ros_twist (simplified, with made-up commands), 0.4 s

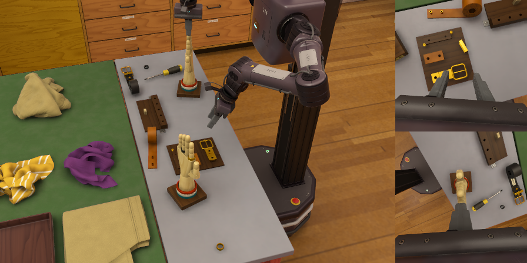R 379 -171 315, 0 0 -100, 94 -35 0, 0. L 391 206 144, 41 -14 -90, -33 -95 0, 46. Camera 809 1482 1295, -20 -71 -67, -96 27 1

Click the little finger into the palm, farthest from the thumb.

right_twist: {linear: {x: 0.007, y: 0.015, z: 0.057}, angular: {x: 0.00, y: 0.00, z: 0.00}}
right_gripper: {position: 0.000}
left_twist: {linear: {x: 0.001, y: -0.001, z: 0.000}, angular: {x: 0.00, y: 0.00, z: 0.00}}
left_gripper: {position: 0.046}
